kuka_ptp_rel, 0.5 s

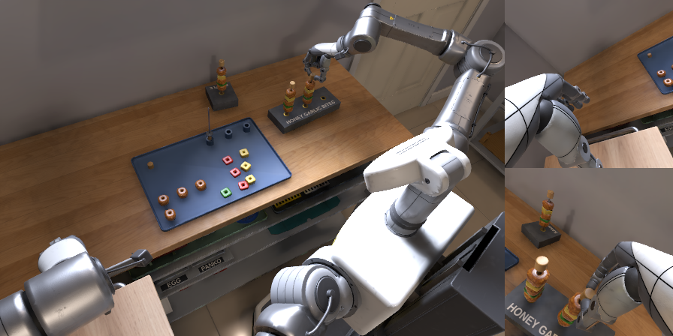R joints 64 97 -50 108 -90 61 -141, 565 -371 170, 2 14 -99, 100 -6 1, 5, tips 17 36 122, 18 65 124, 7 49 68, -12 47 60. L joints 124 128 -86 108 -75 90 -172, 359 504 324, 0 0 -100, -100 0 0, 104, tips 9 10 133, 25 -112 135, 6 -113 135, -11 -113 131. Torso joints 555. Camera 33 485 967, 39 -45 -80, -69 -72 6

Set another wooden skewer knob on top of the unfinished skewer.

R: GRIP(6.7)
R: SET_thumb({thumb_x -0.2, thumb_y -6.9, thumb_z 1.2})
R: SET_index({index_x -1.1, index_y 8.5, index_z 2.7})
